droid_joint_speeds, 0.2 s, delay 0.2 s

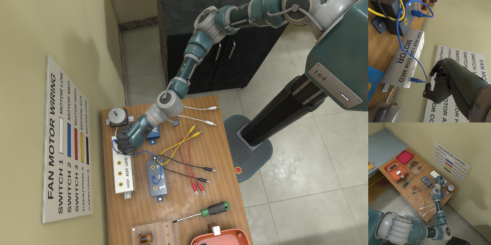R joints 6 43 -27 100 -24 -32 4, 593 -302 117, 66 -59 -47, 71 69 13, 10, tips 18 29 107, 18 65 108, 7 44 74, -10 41 65, -21 39 59. Torso joints 825. Base. Camera 578 -34 865, -25 -22 -94, -77 64 6

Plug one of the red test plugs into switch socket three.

[0.24, -0.06, -0.01, 0.52, 0.75, -0.85, -0.02, 0.89, 0.000, 0.000, 0.000, 0.000, 0.000, 0.000, 0.000, 0.000, 0.000, 0.000, 0.000, 0.000, 0.000, 0.000, 0.000, 0.000, 0.000, 0.000, 0.00]
